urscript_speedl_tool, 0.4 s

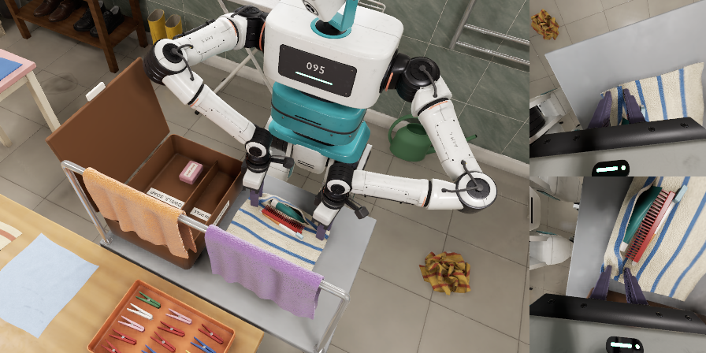R 13 1044 715, 0 100 1, -30 1 -95, 29. L 213 1043 601, 0 100 0, -57 0 -82, 29. Base. Camera 1066, 3 79 61, 100 -4 0

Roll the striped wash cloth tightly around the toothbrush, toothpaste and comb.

speedl(in_tool([0.004, -0.023, -0.038, -0.02, -0.01, 0.11]), a=5) # right
rq_move(196) # right
speedl(in_tool([-0.004, -0.023, -0.038, -0.02, 0.02, -0.11]), a=5) # left
rq_move(197) # left
set_base([0.000, 0.000, 0.000])
